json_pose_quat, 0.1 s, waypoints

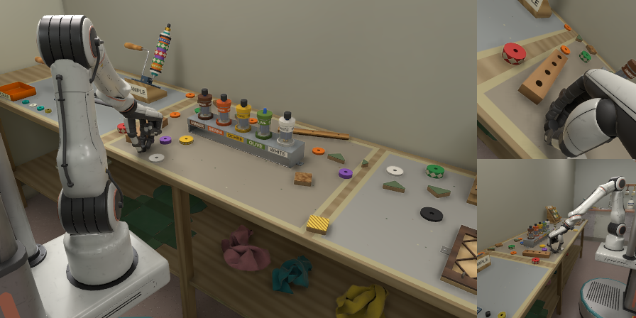R 452 386 824, 0 0 -100, 93 36 0, 14, tips 20 47 177, 34 83 179, 9 82 177, -14 58 81, -31 59 73. Base. Camera -250 -747 1518, 63 59 -50, 69 -73 1
{"arm": {"position": [0.452, 0.386, 0.824], "rotation": [0.000, -0.567, -0.824, -0.001], "gripper": 0.014, "thumb": [0.020, 0.047, 0.177], "index": [0.034, 0.083, 0.179], "middle": [0.009, 0.082, 0.177], "ring": [-0.014, 0.058, 0.081], "little": [-0.031, 0.059, 0.073]}, "base": [0.000, 0.000, 0.000]}

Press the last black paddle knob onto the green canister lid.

{"arm": {"position": [0.462, 0.363, 0.867], "rotation": [-0.003, -0.567, -0.824, 0.000], "gripper": 0.000, "thumb": [0.022, 0.062, 0.173], "index": [0.032, 0.074, 0.176], "middle": [0.009, 0.077, 0.176], "ring": [-0.015, 0.062, 0.079], "little": [-0.030, 0.059, 0.072]}}
